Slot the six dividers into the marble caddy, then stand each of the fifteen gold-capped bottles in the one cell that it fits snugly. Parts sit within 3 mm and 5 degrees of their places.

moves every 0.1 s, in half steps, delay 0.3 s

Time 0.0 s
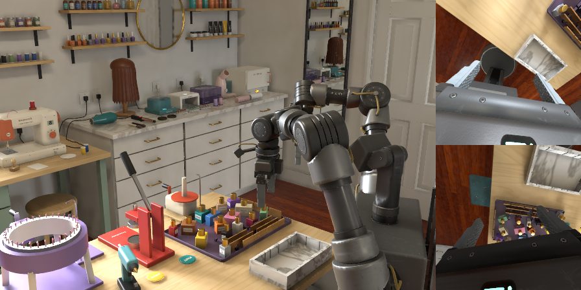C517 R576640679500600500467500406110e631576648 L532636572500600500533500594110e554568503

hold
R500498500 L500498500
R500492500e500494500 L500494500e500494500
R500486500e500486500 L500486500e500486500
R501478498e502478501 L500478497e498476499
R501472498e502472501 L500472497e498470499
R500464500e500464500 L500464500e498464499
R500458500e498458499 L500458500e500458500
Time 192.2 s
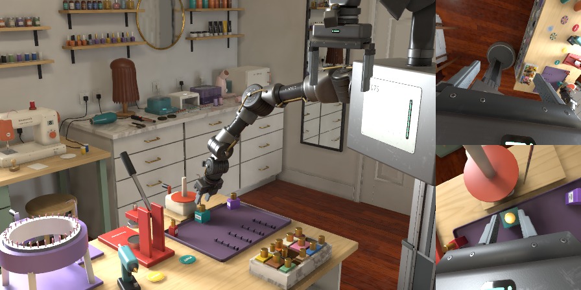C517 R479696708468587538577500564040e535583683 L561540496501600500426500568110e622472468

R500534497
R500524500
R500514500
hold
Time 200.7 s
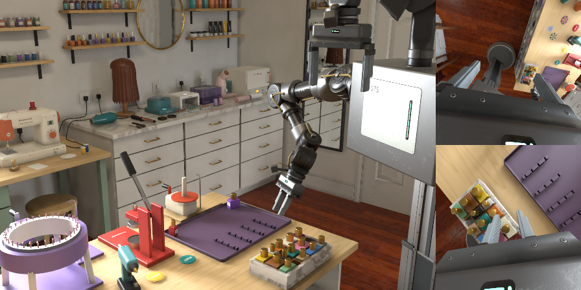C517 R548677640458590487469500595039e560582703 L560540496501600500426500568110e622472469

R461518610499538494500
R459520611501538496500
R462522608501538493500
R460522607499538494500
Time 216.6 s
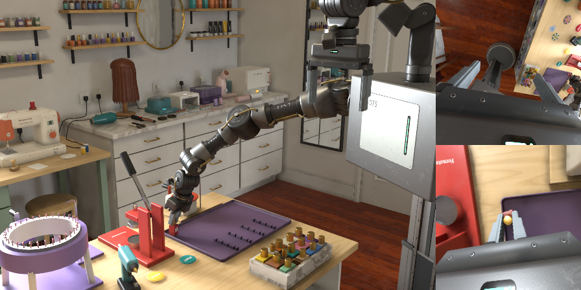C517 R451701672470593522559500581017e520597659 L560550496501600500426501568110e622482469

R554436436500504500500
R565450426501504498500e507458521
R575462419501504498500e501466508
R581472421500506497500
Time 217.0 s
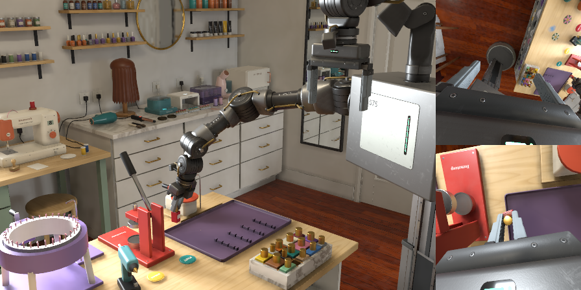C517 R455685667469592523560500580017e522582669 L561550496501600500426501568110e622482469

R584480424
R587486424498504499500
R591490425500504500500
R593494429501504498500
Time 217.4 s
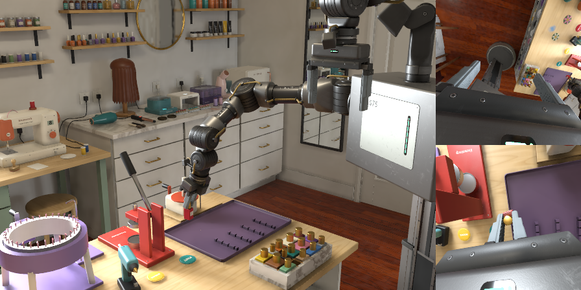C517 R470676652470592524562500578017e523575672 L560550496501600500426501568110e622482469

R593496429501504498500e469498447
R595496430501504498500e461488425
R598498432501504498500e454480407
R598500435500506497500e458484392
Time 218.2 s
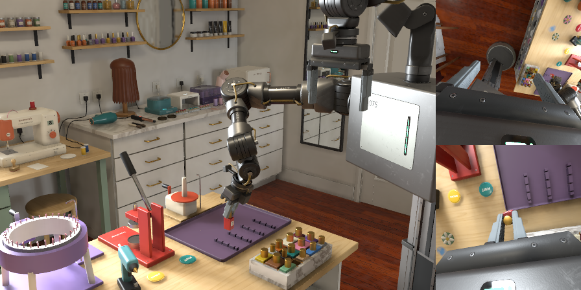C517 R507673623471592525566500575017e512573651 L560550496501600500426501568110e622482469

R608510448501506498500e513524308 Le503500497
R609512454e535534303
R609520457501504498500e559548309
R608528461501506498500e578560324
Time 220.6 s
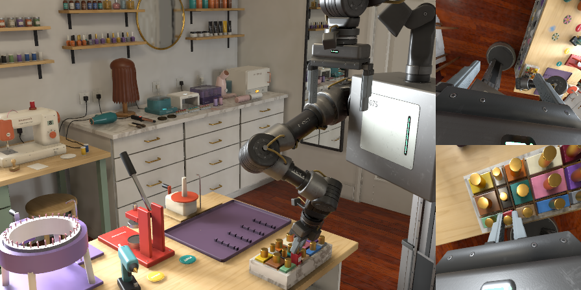C517 R560694600474592528573500569017e526601574 L561550496500600500426500568110e622482469

R502528501e497524520
R500530500e501524518
R500526500
R501516498
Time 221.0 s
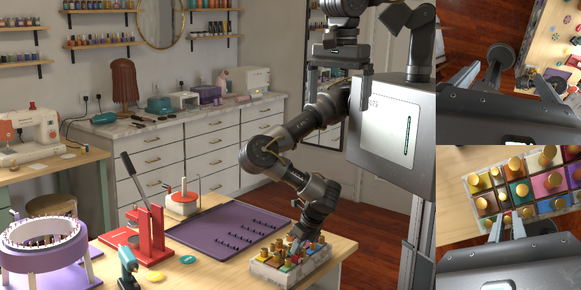C517 R560696600474592528573500568017e526603577 L561550496500600500426500568110e622482469

R501508498
hold
hold
hold
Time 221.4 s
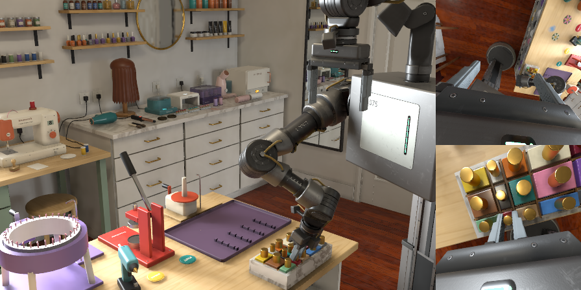C517 R560701600474592528573500568017e526607579 L560550496501600500426500568110e622482469

R500500500500500500510
R500500500500500500508
hold
hold
R500488500
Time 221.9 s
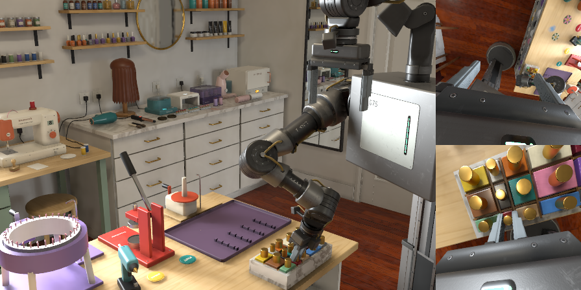C517 R560701600474593528573500568017e526607580 L560550496501600500426500568110e622482469

R499468502
R500446500e497460472
R500430500498500499500e495442465
R493430502495500496500
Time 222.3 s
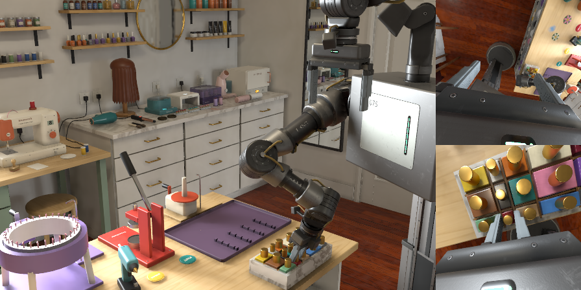C517 R560701600474592528573500568025e526607579 L561550496501600500426500568110e622482469

R482442503490500490500
R467460509485500483500
R450474514481500479500
R441482516476500478500
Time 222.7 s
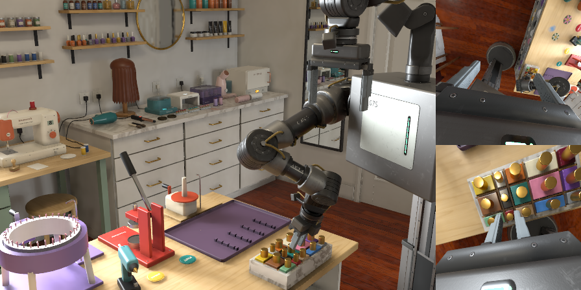C517 R560688600475593526573500568025e524596575 L561550496501600500426500568110e622482469

R440488514474500479500e465452764
R448492510475500480500e503482749
R464494507480500484500e525500687
R479496504486500489500e527506614
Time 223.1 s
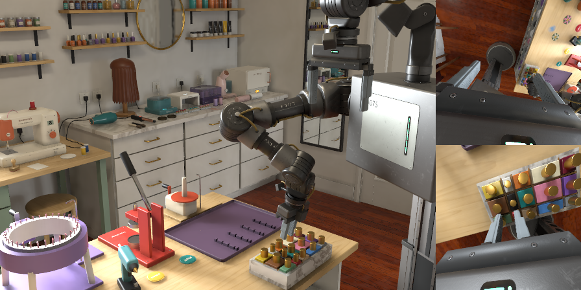C517 R551681602488598515573499568025e509582608 L560550496501600500426500568110e622482469

Re514504553
hold
hold
hold
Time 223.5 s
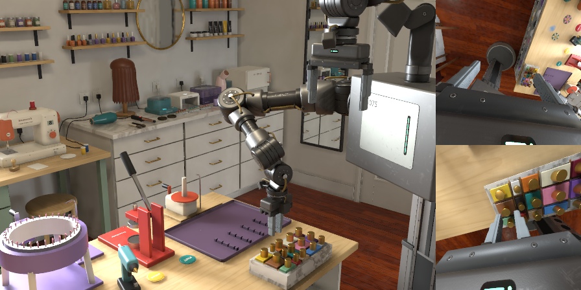C517 R543680604499600501573500568025e511580646 L561550497500600500426500568110e622482469

hold
hold
hold
hold
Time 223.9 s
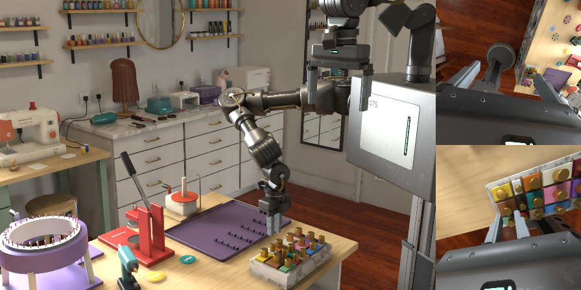C517 R543680604500600500573500568025e512580648 L560550496501600500426500568110e622482469

hold
hold
hold
hold
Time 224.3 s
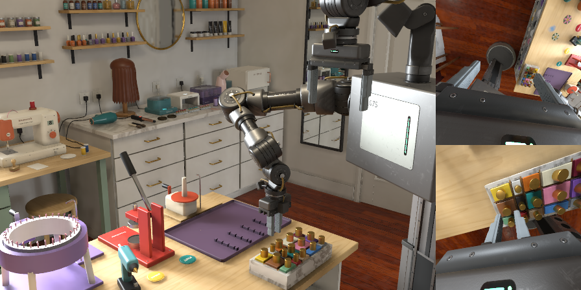C517 R543680604500600500573500568025e512580648 L561550496501600500426500568110e622482469

hold
hold
hold
hold
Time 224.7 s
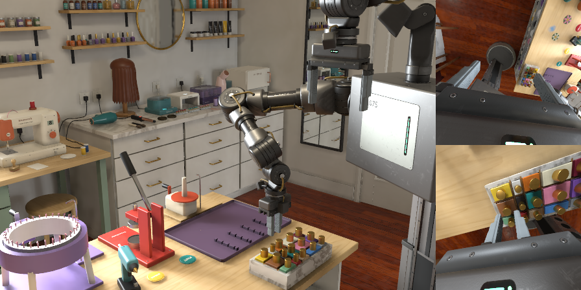C517 R543680604500600500573500568025e512580648 L561550496501600500426500568110e622482469

hold
hold
hold
hold
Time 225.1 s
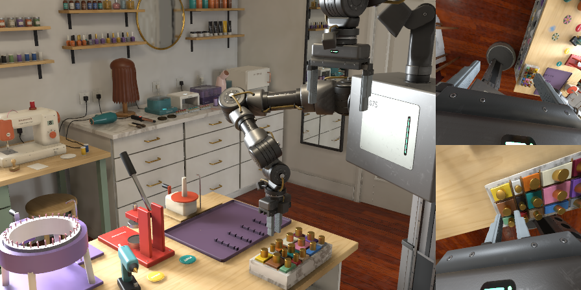C517 R543680604500600500573500568025e512580648 L560550496501600500426500568110e622482469

done
